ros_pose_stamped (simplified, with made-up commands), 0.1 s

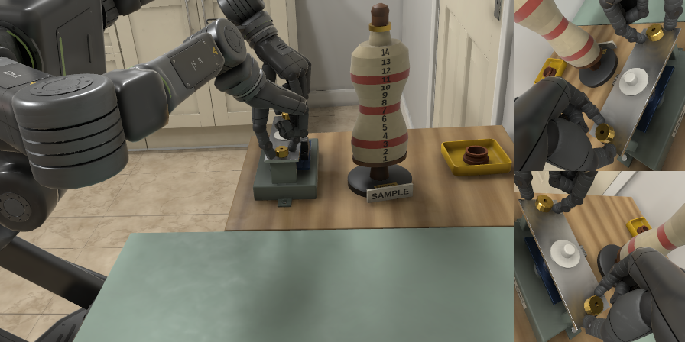R 464 -82 96, -1 -1 -100, 82 57 -1, 14, tips 15 27 125, 15 67 126, 7 43 74, -10 40 66, -21 39 60. L 463 75 97, 0 0 -100, -82 58 0, 14, tips 15 -27 124, 15 -68 126, 6 -44 74, -10 -40 66, -21 -40 59. Base. Camera 559 -919 518, -15 86 -48, 99 11 -10
right_pose: {position: {x: 0.4644, y: -0.0824, z: 0.0964}, orientation: {x: -0.461, y: -0.887, z: 0.006, w: 0.003}}
right_gripper: {position: 0.0137}
right_thumb: {thumb_x: 0.0146, thumb_y: 0.0267, thumb_z: 0.1246}
right_index: {index_x: 0.0148, index_y: 0.0674, index_z: 0.1255}
right_middle: {middle_x: 0.0067, middle_y: 0.0434, middle_z: 0.0737}
right_ring: {ring_x: -0.0098, ring_y: 0.0404, ring_z: 0.0659}
right_little: {little_x: -0.0215, little_y: 0.0393, little_z: 0.0595}
left_pose: {position: {x: 0.4634, y: 0.0748, z: 0.0973}, orientation: {x: -0.459, y: 0.888, z: 0.001, w: 0.000}}
left_gripper: {position: 0.0141}
left_thumb: {thumb_x: 0.0151, thumb_y: -0.0266, thumb_z: 0.1242}
left_index: {index_x: 0.0151, index_y: -0.0677, index_z: 0.1255}
left_middle: {middle_x: 0.0064, middle_y: -0.0438, middle_z: 0.0739}
left_ring: {ring_x: -0.0100, ring_y: -0.0400, ring_z: 0.0656}
left_little: {little_x: -0.0211, little_y: -0.0397, little_z: 0.0589}
base: {forward: 0.0000, left: 0.0000, turn_left: 0.000}

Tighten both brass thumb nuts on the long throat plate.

right_pose: {position: {x: 0.4646, y: -0.0831, z: 0.0973}, orientation: {x: -0.271, y: -0.963, z: 0.002, w: 0.000}}
right_gripper: {position: 0.0139}
right_thumb: {thumb_x: 0.0147, thumb_y: 0.0264, thumb_z: 0.1247}
right_index: {index_x: 0.0144, index_y: 0.0674, index_z: 0.1257}
right_middle: {middle_x: 0.0067, middle_y: 0.0435, middle_z: 0.0740}
right_ring: {ring_x: -0.0095, ring_y: 0.0407, ring_z: 0.0659}
right_little: {little_x: -0.0212, little_y: 0.0393, little_z: 0.0599}
left_pose: {position: {x: 0.4644, y: 0.0745, z: 0.0983}, orientation: {x: -0.634, y: 0.774, z: -0.003, w: 0.000}}
left_gripper: {position: 0.0143}
left_thumb: {thumb_x: 0.0158, thumb_y: -0.0267, thumb_z: 0.1242}
left_index: {index_x: 0.0150, index_y: -0.0671, index_z: 0.1254}
left_middle: {middle_x: 0.0061, middle_y: -0.0440, middle_z: 0.0742}
left_ring: {ring_x: -0.0100, ring_y: -0.0401, ring_z: 0.0659}
left_little: {little_x: -0.0213, little_y: -0.0387, little_z: 0.0598}
